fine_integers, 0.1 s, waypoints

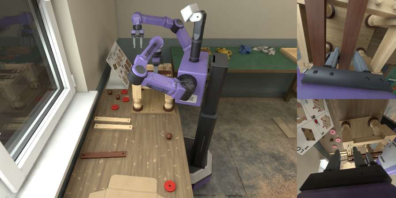R 491 -166 342, -13 41 -90, -95 -31 0, 40. L 302 9 243, 0 0 -100, 26 -96 0, 46. Base. Camera 14 1183 897, 22 -77 -60, -96 -28 0
49085,-16586,34185,-22878,16674,5227,4007,30217,950,24311,31132,4171,58,4600,0,0,0

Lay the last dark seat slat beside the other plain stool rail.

49050,-16649,34199,-22874,16670,5227,4007,30078,1430,25811,31100,4211,104,4600,30,0,-4
